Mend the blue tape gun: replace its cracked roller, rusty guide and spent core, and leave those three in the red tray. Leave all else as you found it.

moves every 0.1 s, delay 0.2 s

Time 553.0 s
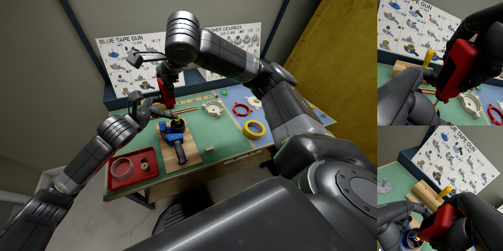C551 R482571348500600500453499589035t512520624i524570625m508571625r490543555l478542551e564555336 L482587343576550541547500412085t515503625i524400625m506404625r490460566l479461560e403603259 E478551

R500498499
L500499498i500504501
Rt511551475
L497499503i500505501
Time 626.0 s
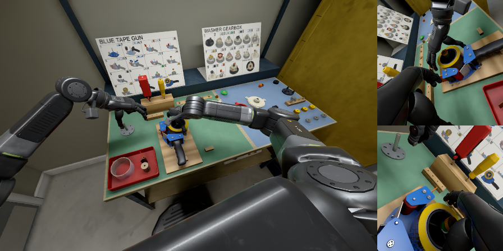C551 R486625355497600502440497580096t515476617i521618617m504618618r488619615l472612596e580586323 L442603340500600500416500446084t515503625i524403626m506403625r490460566l479461560e385574263 E478551

R502461498
R508463495e504481506
R521469490
R533475485
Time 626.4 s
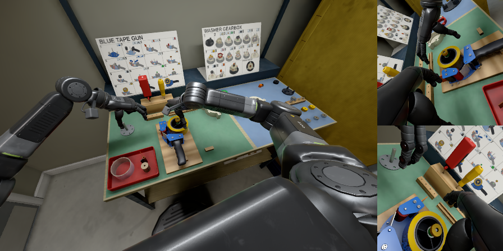C551 R486611355497600502440497580096t515476617i521618617m504618618r488619615l472612596e579580326 L442603340500600500416500446084t515503625i524403626m506403625r490460566l479461560e385574263 E478551

R538481482
R537483482
R529487486
R521490490
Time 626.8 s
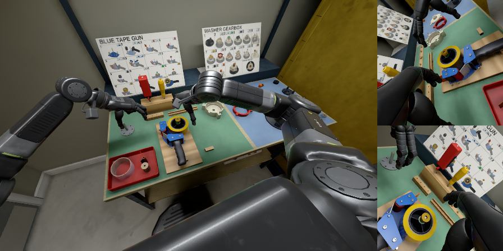C551 R497600349497600502441496580096t515476616i521618617m504618618r488619615l472612596e590573323 L442603340500600500416500446084t515503625i524403626m506403625r490460566l479461560e385574263 E478551

R511495494
hold
hold
hold
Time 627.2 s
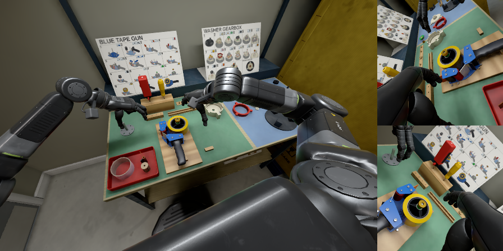C551 R506597346497600502441496580096t515476616i521618617m504618618r488619615l472612596e599569319 L441603341500600500416500446084t515503625i524403626m506403625r490460566l479461560e385574264 E478551

hold
hold
hold
hold
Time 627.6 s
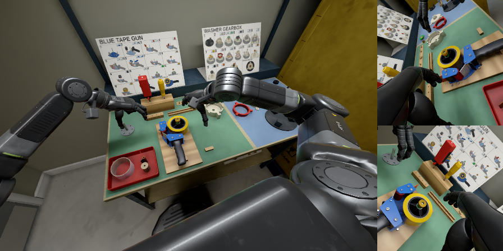C551 R507597345497600502440497580096t515476616i521618617m504618618r488619615l472612596e599569318 L442603341500600500416500446084t515503625i524403626m506403625r490460566l479461560e385574263 E478551

hold
hold
hold
hold
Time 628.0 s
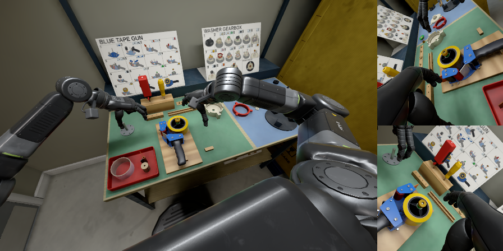C551 R507597345497600502440497580096t515476616i521618617m504618618r488619615l472612596e599569318 L442603341500600500416500446084t515503625i524403626m506403625r490460566l479461560e385574263 E478551

hold
hold
hold
hold
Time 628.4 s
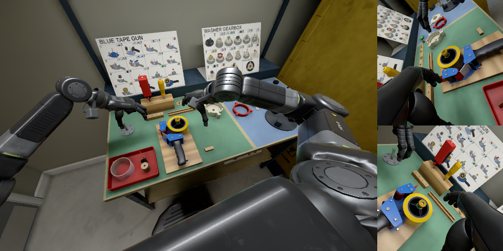C551 R507597345497600502440497580096t515476616i521618617m504618618r488619615l472612596e599569318 L442603341500600500416500446084t515503625i524403626m506403625r490460566l479461560e385574263 E478551

done
